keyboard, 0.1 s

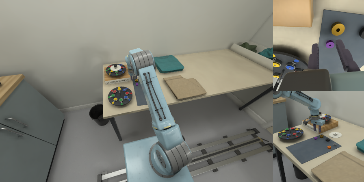R -38 577 672, 1 100 0, 88 -1 47, 35. Camera 638, 0 74 67, 100 0 0

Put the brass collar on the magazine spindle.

> d6 f5 w7
